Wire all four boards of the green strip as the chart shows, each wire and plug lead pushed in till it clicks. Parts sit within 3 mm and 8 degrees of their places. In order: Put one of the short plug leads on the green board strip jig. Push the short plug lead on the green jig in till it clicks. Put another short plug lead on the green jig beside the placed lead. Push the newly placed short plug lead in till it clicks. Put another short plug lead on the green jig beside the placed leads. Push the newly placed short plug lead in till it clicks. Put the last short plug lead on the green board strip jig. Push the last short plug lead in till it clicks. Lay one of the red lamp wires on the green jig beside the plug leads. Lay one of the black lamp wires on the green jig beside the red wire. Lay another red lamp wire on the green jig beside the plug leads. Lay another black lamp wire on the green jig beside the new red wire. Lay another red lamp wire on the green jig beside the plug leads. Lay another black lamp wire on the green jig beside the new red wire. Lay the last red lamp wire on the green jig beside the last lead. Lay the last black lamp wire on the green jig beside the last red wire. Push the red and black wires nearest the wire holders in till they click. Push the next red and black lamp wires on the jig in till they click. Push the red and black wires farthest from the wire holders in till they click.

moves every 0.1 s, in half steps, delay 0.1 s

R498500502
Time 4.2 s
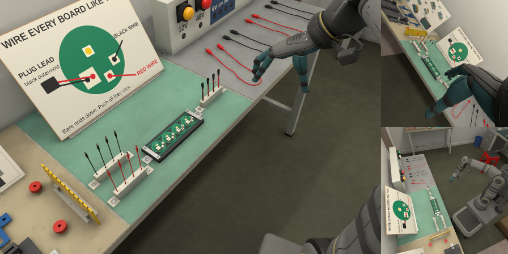C547 R540597369500600500410500543081t513490603i518589604m503590605e549547285

R498494502
R498482502e500484500
R498464500e500466500
R500446500e500450500
R500436500e500442500
R500434502e500440500
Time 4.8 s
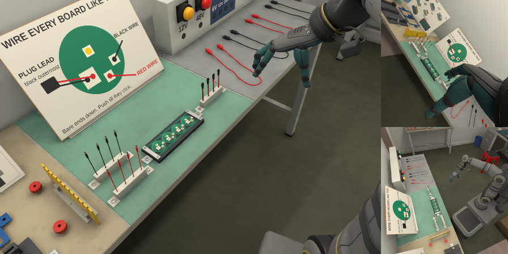C547 R539592369500600500409500543081t513490603i518589604m503590605e549544285

R498434502e500440500
R498438502e500440500
R498440502e500440500
R498442500e500440500
R498448500e500440500
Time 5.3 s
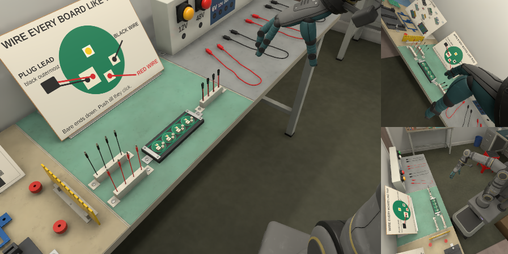C547 R540580369500600500410500543081t513490603i518589604m503590605e549532285

R498462500e500450500
hold
R500492502
hold
hold
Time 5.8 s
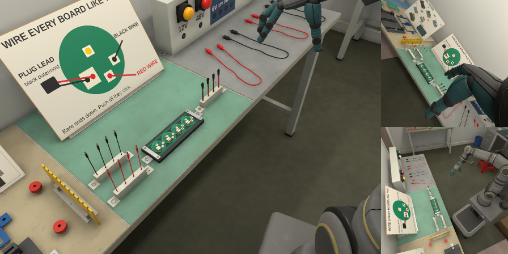C547 R539573369500600500410500543081t513490603i518589604m503590605e549524284

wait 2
Ri499500500m500494500
Ri497500500m500472495
Ri496500500m501453477
Ri496500500m502456463
Rm502474466
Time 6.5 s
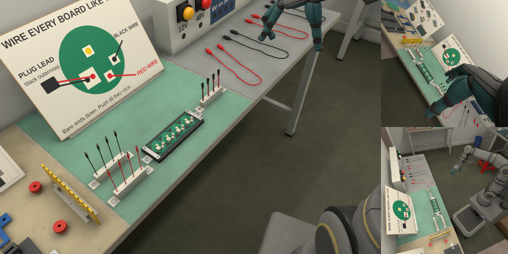C547 R540573369500600500410500543073t513490603i515589604m503562600e549524285

hold
Rm500498493
Rm500499495
Rt500502501i500497501
R498494500t500508501i500492501m500500497
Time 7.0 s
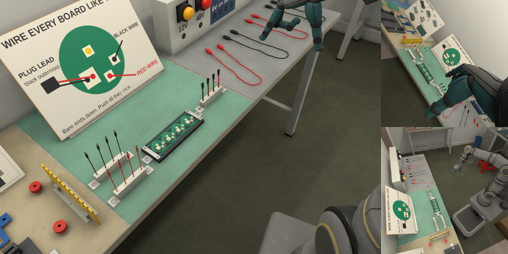C547 R540573369500600500410500543060t513489603i513588604m505537565e549524285

R498490500t500511501i500488501
R498490500t500512501i500489500
hold
R498496502t500506499i500494499
Rt500503498i500490499
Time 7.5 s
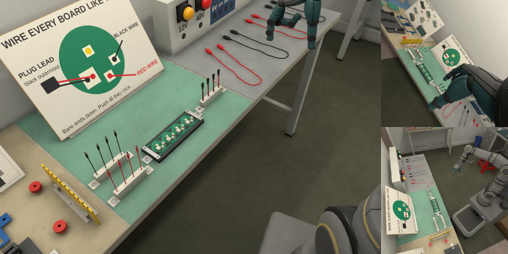C547 R540572369500600500409500543040t513503606i513573606m505537563e549524284

Rt500507499i500489500
Rt500510500i500488500
Rt500511500i500495500
Rt500511500i500495500
R498500502t500500499
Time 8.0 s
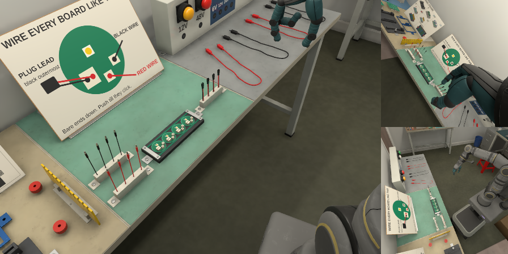C547 R540572369500600500409500543023t513513605i513560605m505536562e549524284

Rt500503500i500492499m500500498
Rt500502500i500499500m501500500
Rt500504500m500500501
Rt500501500i500501500m500500501
Rt500504499i500496499m500500499
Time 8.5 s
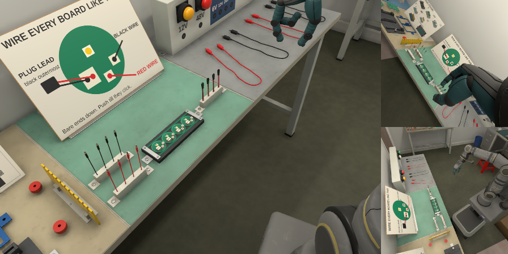C547 R539572369500600500410500543015t513519604i513556605m506536562e549524285

Rt500502500i500501500m500501500
Rt500503500i500498500m500500499
Rt499500501i499503501m500500501 B501497497
B505487488
B511473476
R499502510 B516460465
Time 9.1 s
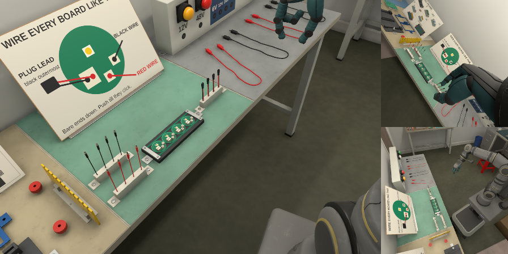C547 R542571372500600500410500545013t513521605i513557606m505536562e549524287

B520451456
B522445451
B522443449
B521445451
B518451457
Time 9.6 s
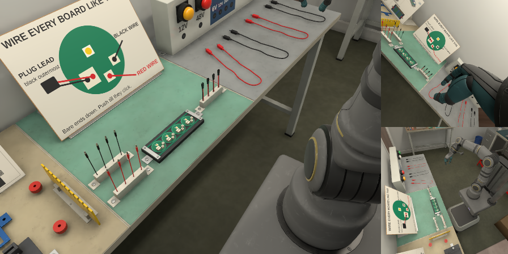C547 R561572404500600500419500559014t512521605i512557606m505536562e554524315

B515461466
B510475477
B505489489
hold
hold
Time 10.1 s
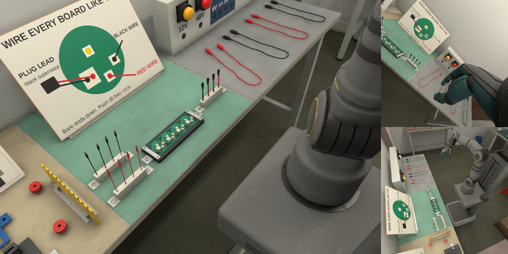C547 R574572419500600500425500566014t512521605i512557606m505536562e559524334

hold
hold
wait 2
R489506508500500502500
R443536532496498512500
R361588562488496527500
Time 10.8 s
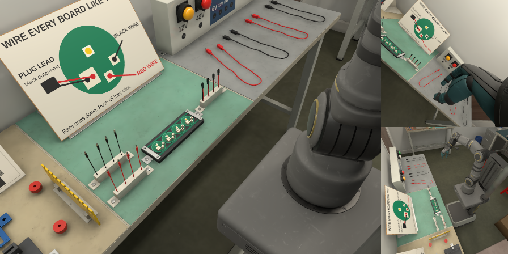C547 R573572419500600500425500566014t512521605i512557606m505536562e559524334

R265650572475498543500
R189698549460502551500
R165718495446510549500
R203702446442516538500e471530601
R286652428452516523500
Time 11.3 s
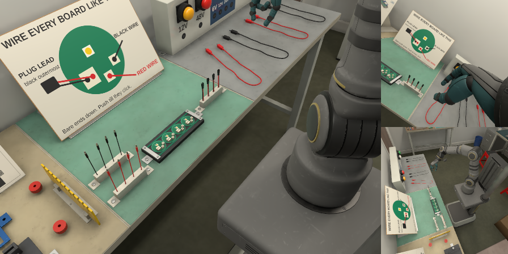C547 R531598428475595483425492566014t512521605i512558606m505536563e558526349

R377590443468510511500
R444542467485506506500
hold
hold
hold
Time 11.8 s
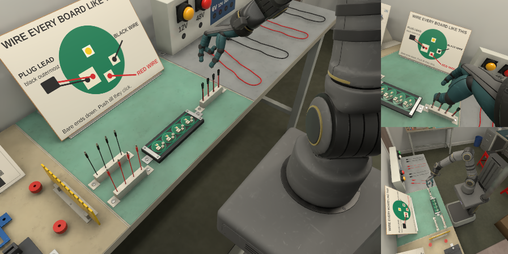C547 R504617419464587465430500572014t512521605i512558606m505536563e555529359

hold
hold
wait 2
R499518504500498498500
R499538506502498498500
R501566510503496496500
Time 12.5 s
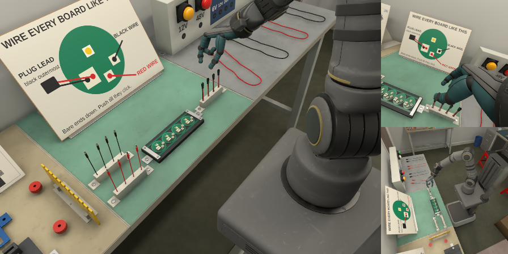C547 R504618419464587465430500572014t512521605i512558606m505536563e555529359

R502584514
R504582515503498496500
R502570512
R501544508
hold
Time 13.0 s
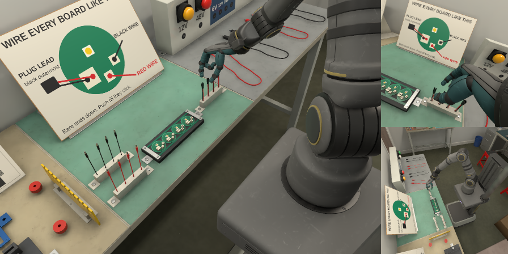C547 R504632421467588466429500571014t512521605i512558606m505536563e555534369

hold
hold
hold
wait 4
R489506492t500507500i500493500
R480510485
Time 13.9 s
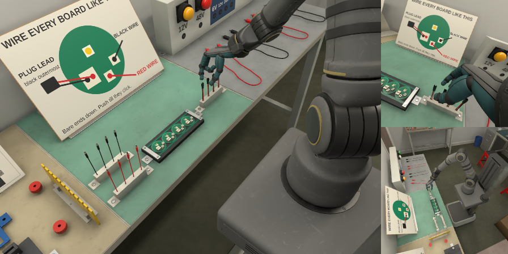C547 R504634421467588466429500571013t512521605i512558606m505536563e555536371

R478510483t500507499i501492499
Rt500507499i501492499
R493502495i501493500
Rt500504500
Rt500503500i501495499
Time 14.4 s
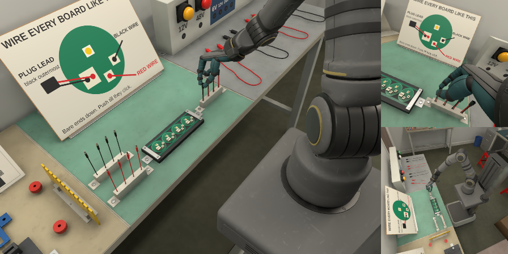C547 R502635419467588466429500571000t512531604i513547606m505537563e555536371

Rt501502499
Rt501505498i501493497m500500498
Rt501506498i501494498m500500497
Rt501507498i501494498
Rm500500497
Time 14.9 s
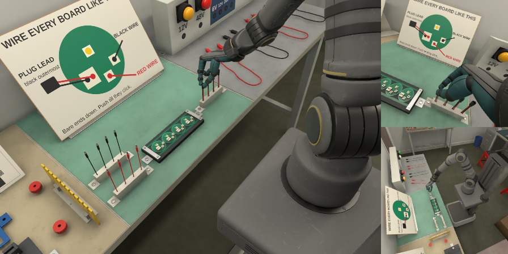C547 R501635419467588466429500571000t513531604i514545605m505537560e555536371

Rm500500497
hold
hold
R500488500m500500498
R500474500
R500454500
